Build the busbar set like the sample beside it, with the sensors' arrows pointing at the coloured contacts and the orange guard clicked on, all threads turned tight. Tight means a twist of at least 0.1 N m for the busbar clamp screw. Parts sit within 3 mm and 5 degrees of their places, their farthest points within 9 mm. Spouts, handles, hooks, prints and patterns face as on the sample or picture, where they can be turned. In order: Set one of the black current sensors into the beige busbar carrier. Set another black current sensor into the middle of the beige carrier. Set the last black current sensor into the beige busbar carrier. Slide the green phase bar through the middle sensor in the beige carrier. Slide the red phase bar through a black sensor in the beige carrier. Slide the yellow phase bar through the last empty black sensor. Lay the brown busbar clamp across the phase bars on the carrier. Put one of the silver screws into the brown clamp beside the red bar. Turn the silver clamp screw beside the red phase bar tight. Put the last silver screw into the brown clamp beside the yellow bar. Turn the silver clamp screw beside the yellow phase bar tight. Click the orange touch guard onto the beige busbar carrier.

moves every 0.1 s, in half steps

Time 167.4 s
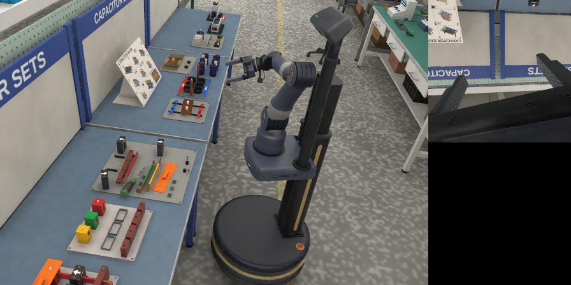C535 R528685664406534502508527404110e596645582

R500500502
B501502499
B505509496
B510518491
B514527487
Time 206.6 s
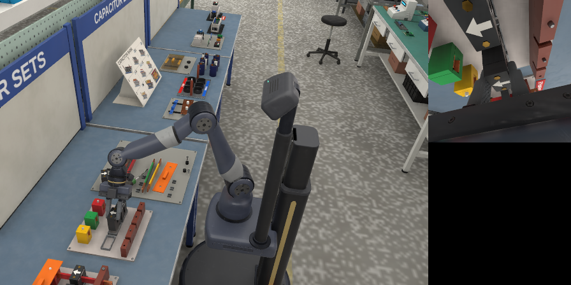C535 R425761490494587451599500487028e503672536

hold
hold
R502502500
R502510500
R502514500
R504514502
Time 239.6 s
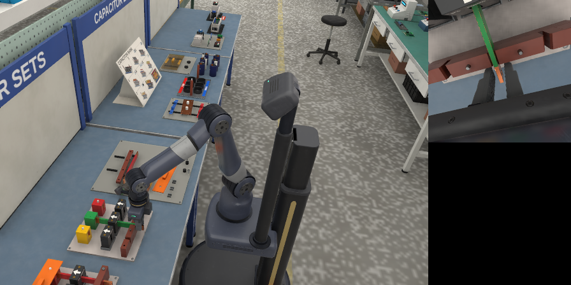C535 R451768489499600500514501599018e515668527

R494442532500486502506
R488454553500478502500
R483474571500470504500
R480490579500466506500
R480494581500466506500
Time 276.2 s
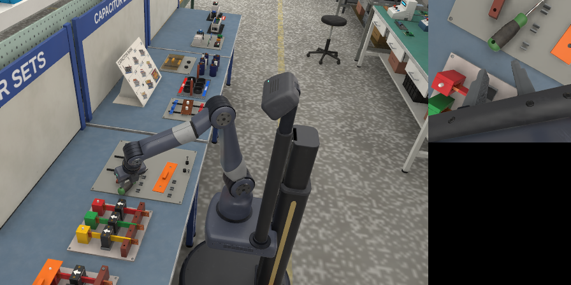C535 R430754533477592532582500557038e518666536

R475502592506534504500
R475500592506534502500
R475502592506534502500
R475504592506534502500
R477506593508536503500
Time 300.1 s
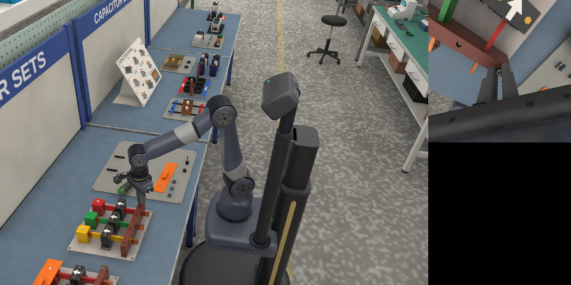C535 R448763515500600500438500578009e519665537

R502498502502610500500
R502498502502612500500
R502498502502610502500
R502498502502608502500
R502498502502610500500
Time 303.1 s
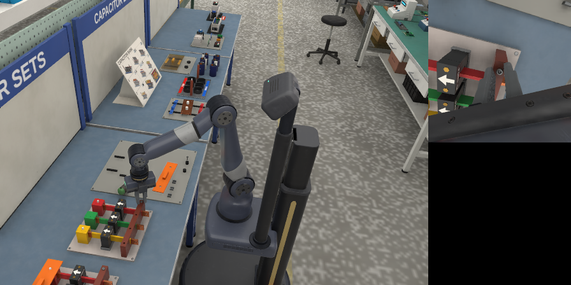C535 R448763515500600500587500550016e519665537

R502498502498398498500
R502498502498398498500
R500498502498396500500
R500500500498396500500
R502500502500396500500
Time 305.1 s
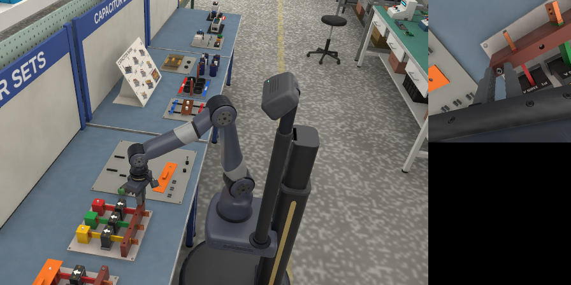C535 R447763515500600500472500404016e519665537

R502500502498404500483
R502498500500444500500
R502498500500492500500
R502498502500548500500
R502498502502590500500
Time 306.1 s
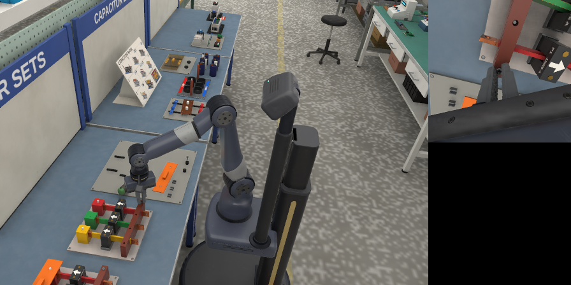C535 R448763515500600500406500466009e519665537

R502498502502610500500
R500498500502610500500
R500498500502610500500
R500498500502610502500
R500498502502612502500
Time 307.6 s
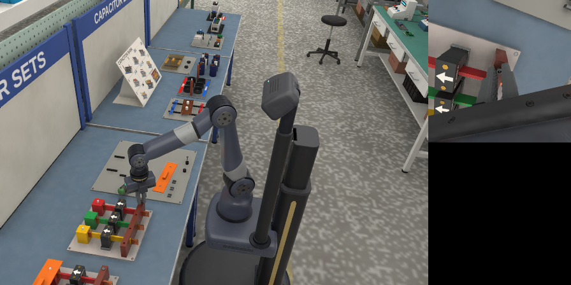C535 R448763515500600500593500536009e519665537

R500498502502612502500
R500498502502610502500
R500498502502610502500
R502498502502612502500
R502496502502610502500
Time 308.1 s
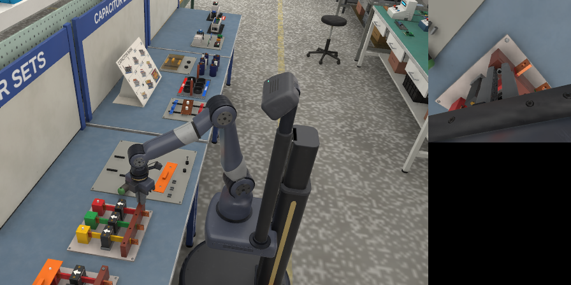C535 R448763515500600500577500437009e519665537

R502496502502602500500
R502496502500564500500
hold
hold
hold
R502498502502502500510
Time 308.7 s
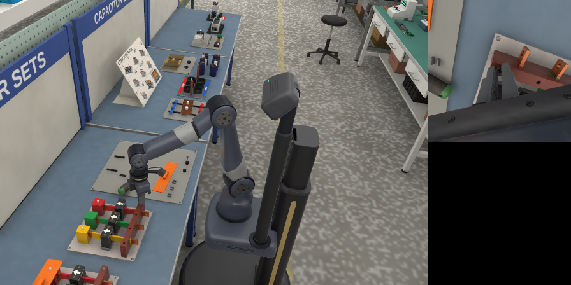C535 R447763515500600500548500412009e519665537

R502498502500496500507
R502498502500458500500
R502500502500418500500
R500500500498400500500
R500498502498396498500
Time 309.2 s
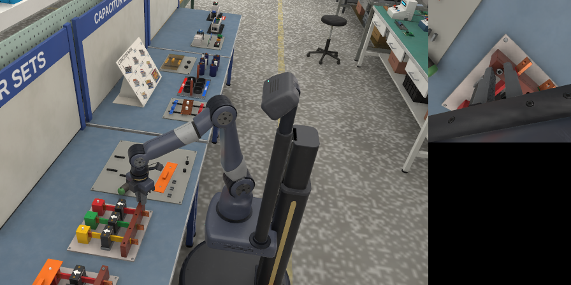C535 R448763515500600500584500446016e519665537

R500498502498396498500
R502500502498396500500
R502500500498398500500
R502498500500396500500
R500498500500394500500
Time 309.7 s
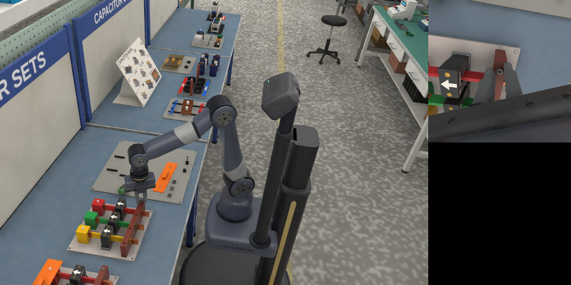C535 R448763515500600500592500540016e519665537

R502500502498396500500
R502500502498396498500
R500498502498398498500
R500498500498396500500
R502500502498396500500
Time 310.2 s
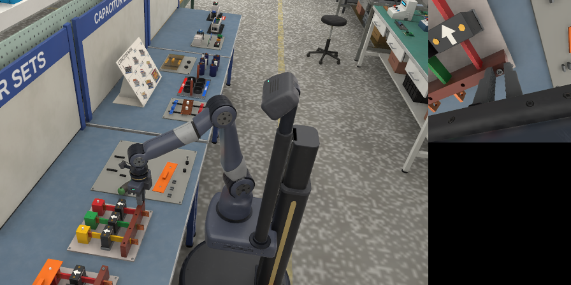C535 R447763515500600500518500598016e519665537

R502500502500396500500
R500500502500398500500
R502498500498398500500
R502498500498396498500
R500498502500398500500
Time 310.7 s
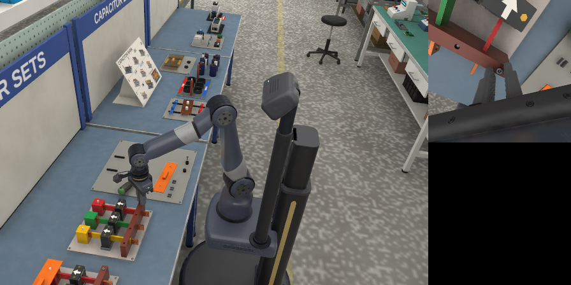C535 R448763515500600500428500570016e519665537

R500500502500396500500
R502500500498396500500
R502500500498398498500
R502498502500396500500
R500498502498396500500
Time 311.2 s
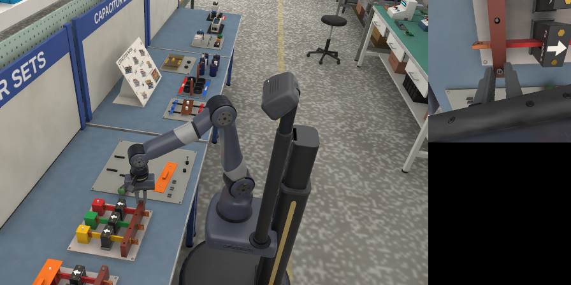C535 R448763515500600500402500479016e519665537

R500498502498396500500
R500500502500396500500
R502500500500396500500
R502500500498398498500
R502498502498398498500
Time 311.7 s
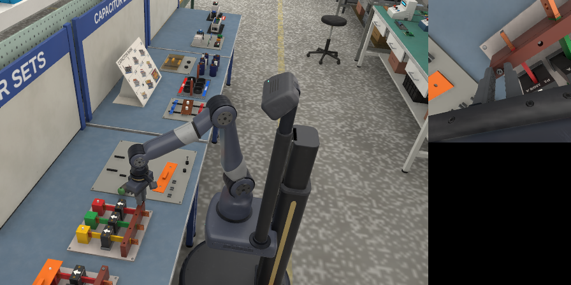C535 R448763515500600500462500407016e519665537

R500498502498404500483
R500498502500444500500
R502500500500492500500
R502500500500548500500
R502498502500590502500
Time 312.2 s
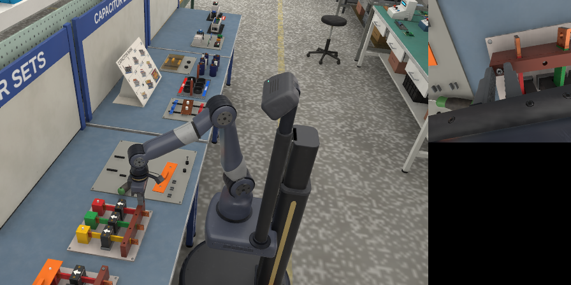C535 R448763515500600500490500401011e519665537

R500498502502606502500
R500498502502610500500
R500498502502612500500
R500498502502612502500
R500498502502610502500
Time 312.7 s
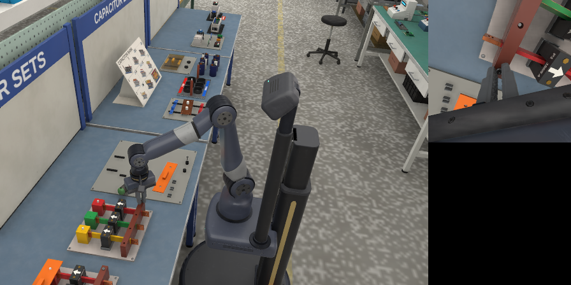C535 R448763515500600500409500458009e519665537

R500498502502608502500
R500498502500610502500
R500498502500612502500
R500498502502610500500
R500498502502608500500
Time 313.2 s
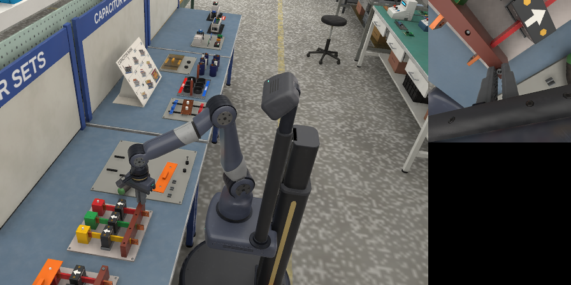C535 R448763515500600500417500556009e519665537

R500498502502610502500
R500498502502610502500
R500498502502612502500
R500498502502610502500
R500498502502608502500
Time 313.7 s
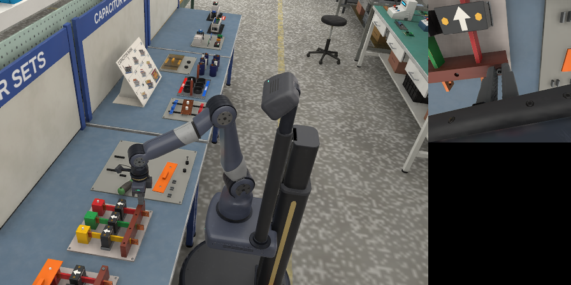C535 R448763515500600500507500600009e519665537

R500498502502608500500
R500498502502612500500
R500498502502610502500
R500498502502610502500
R500498502502610502500
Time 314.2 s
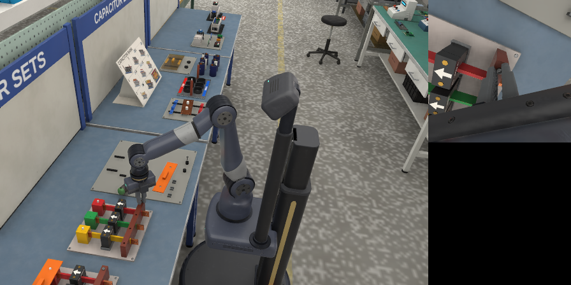C535 R448763515500600500589500545009e519665537

R500498502502610500500
R500498502502608500500
R500498502502608502500
R500498502502612502500
R500498502502612502500
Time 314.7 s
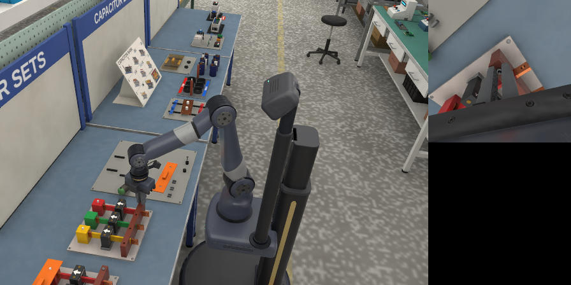C535 R448763515500600500584500445009e519665537

R500498502502602502500
R500498502502564502500
hold
R500496502500504500500
hold
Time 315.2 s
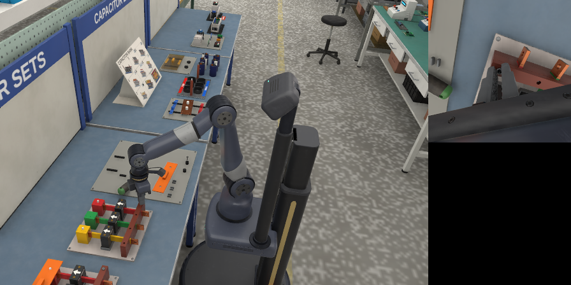C535 R448763515500600500547500412009e519665537

hold
R500498502500500502510
R500498502500494502507
R502498502500456500500
R502500502500416500500
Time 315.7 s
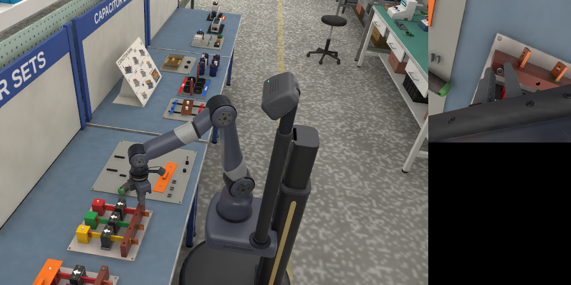C535 R448763515500600500558500419016e519665537

R502500500498398500500
R502498500498396498500
R500498502500396498500
R500500502500396500500
R502500500498396500500
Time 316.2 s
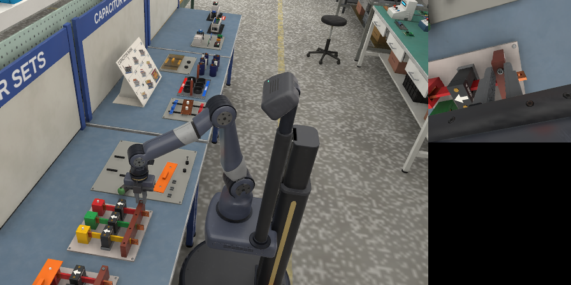C535 R447763515500600500600500503016e519665537

R502498500498398500500
R502498502498396500500
R502500502498396498500
R500500502498396498500
R500498500500396500500
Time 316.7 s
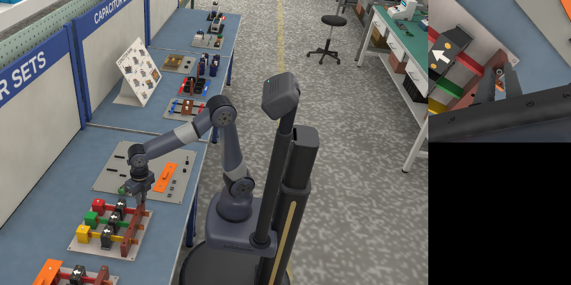C535 R448763515500600500554500584016e519665537

R502498500500396500500
R502500502498394500500
R500500502498396498500
R500498502498398498500
R502498500498398500500
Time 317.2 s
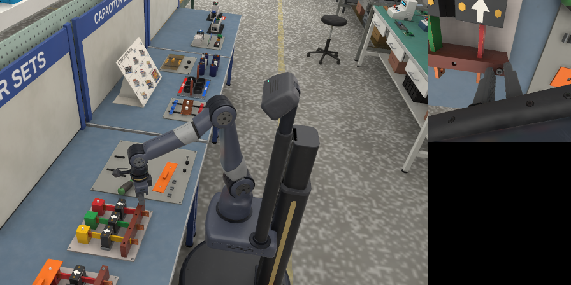C535 R447763515500600500460500592016e519665537

R502500502500396500500
R502500500500396500500
R500498500498396500500
R500498502498396500500
R500500502498396500500
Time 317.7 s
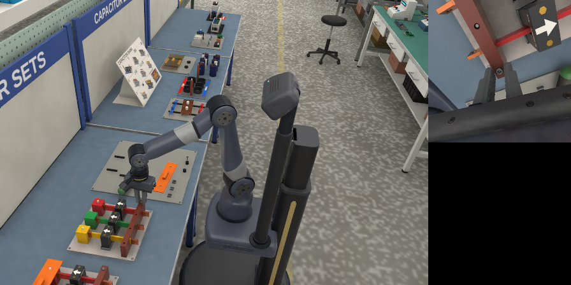C535 R447763515500600500402500517016e519665537

R502500502500396500500
R502498502500396500500
R502498500498398498500
R500498500498396498500
R500500502498396500500
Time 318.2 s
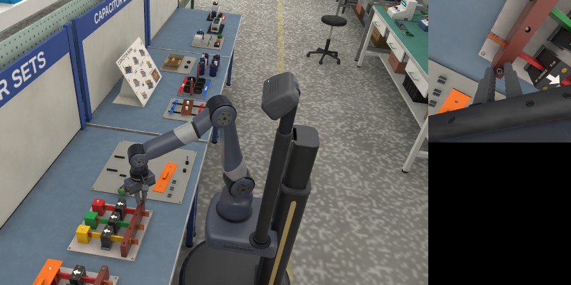C535 R447763515500600500431500428016e519665537

R502500502498396500500
R502500502500398500500
R502498500500406500483
R502498500498444500500
R500498502498492500500
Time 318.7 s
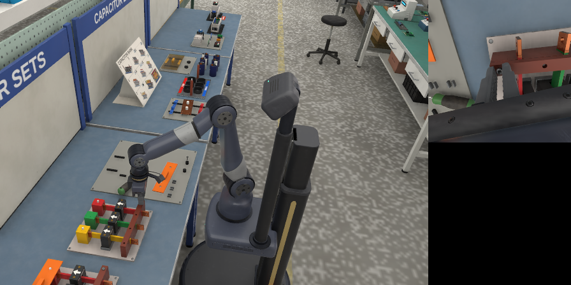C535 R448763515500600500506500400010e519665537

R500500502500548500500
R500500502502590502500
R500500502502608502500
R500500502502612500500
R500500502502610500500
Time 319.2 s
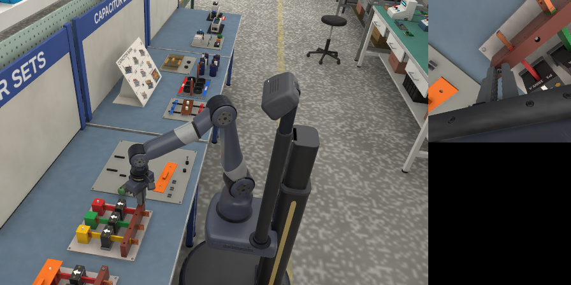C535 R448763515500600500436500423009e519665537

R500500502502610500500
R500500502502608500500
R500498502502610500500
R500498502502610500500
R500498502502610502500
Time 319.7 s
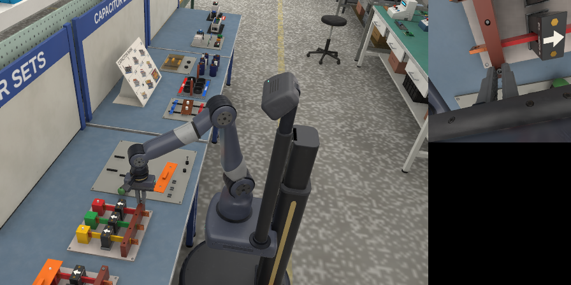C535 R448763515500600500401500517009e519665537

R502498502502610502500
R502498502502610500500
R502498502502612500500
R502498502502610500500
R502498502502608502500
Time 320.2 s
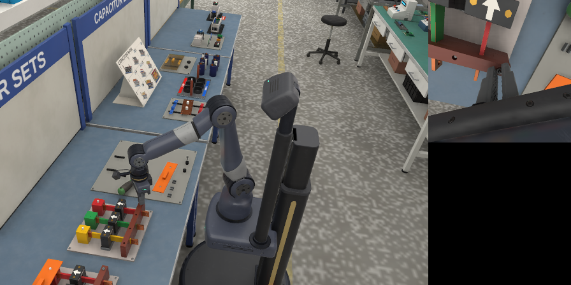C535 R448763515500600500465500594009e519665537

R502498502502610502500
R502498502502610500500
R502498502502612500500
R502498502502610500500
R502498502502610500500
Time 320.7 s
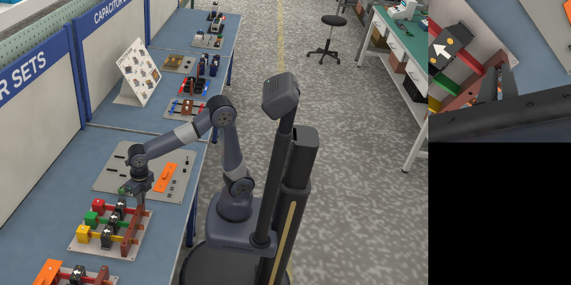C535 R448763515500600500563500578009e519665537

R502498502502610500500
R502498502502610502500
R502498502502612502500
R500498502502610500500
R500498502502610500500
